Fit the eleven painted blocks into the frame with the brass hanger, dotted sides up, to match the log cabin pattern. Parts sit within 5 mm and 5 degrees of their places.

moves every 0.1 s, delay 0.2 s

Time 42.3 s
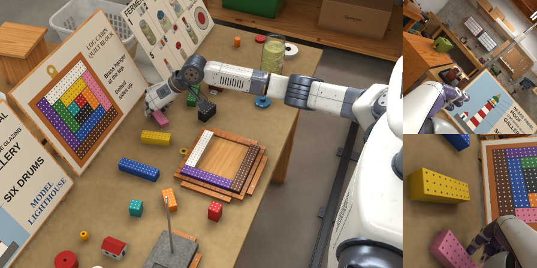C547 R463753511477590538415500448022t515522625i515571625m507544574r490540566l478539559e572710487 L456694310470506595595503530096t515512623i521394624m504394625r487393622l472396602e555747288

Rt500505500i500496500
Rt500500499i500498500
R500498500t500505499i500495499
R500493500t501511497i501490497m500500497r500500497l501501498
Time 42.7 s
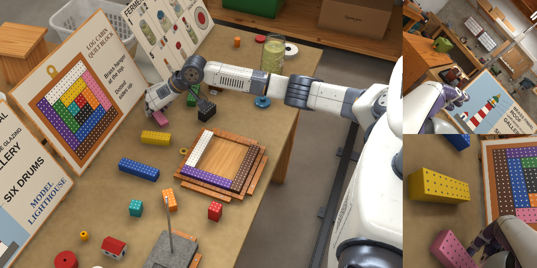C547 R463753511477590538415500448015t515526625i515568626m507544574r490540566l478539559e572711487 L456694310470506595595503530096t515512623i521394624m504394625r487393622l472396602e555747288

R502485499t501515496i502486496
R510475494500497499500m500500497r500500497l501501497
R521468488499494499500t501514496m500500497r500500497
R535474480499490499500m500500497l500500498
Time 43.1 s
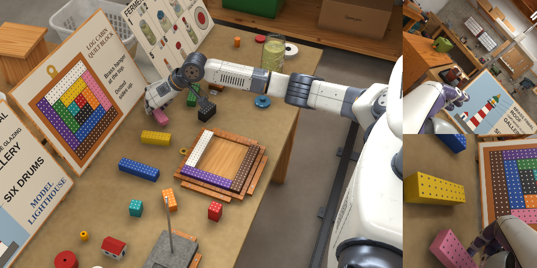C547 R464748510477590537415501447013t515527624i516566625m507544571r490541563l479540557e573709488 L456694310470506595595503530096t515512623i521394624m504394625r487393622l472396602e555747288

R547486474499486499500m500500497r500500497l500500498
R553495470499484499500
R555499469498483499500m500500497r500500497l500501498
R555500468498483499500
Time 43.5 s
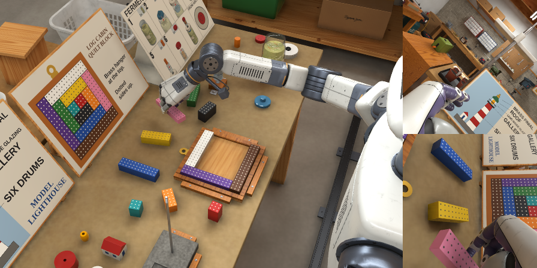C547 R481741500472590533426501433013t515527624i516566625m507544568r490540560l479540555e590709495 L456694310470506595595503530096t515512623i521394624m504394625r487393622l472396602e555747288

R556501468499483499500m500500497r500501497l500501498e554485511
R556501468500483500500
R555502468500484500500m500501498l500501498
R549503471499485500500r499501499
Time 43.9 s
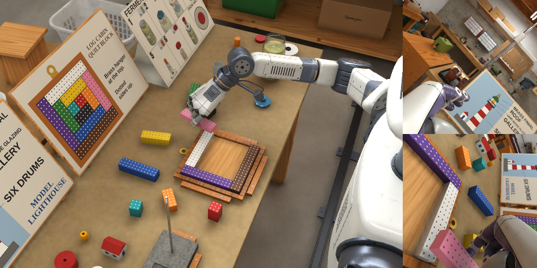C547 R500741489466591526441501419013t515527624i516566625m507544565r490541557l478541553e606706498 L456694310470506595595503530096t515512623i521394624m504394625r487393622l472396602e555748288

R541506475499487500500
R529509483500491500500
R517510491500495500500
R507507496
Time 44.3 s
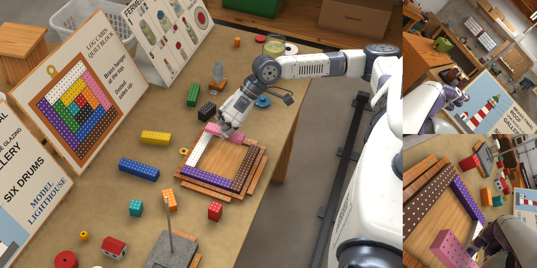C547 R520742477461590519458501409014t515527624i516566625m507545563r490542556l478542551e627694501 L456694310470506595595503530096t515512623i521394624m504394625r487393622l472396602e554748288

R502503499499499500500
hold
hold
R500502501499500501500
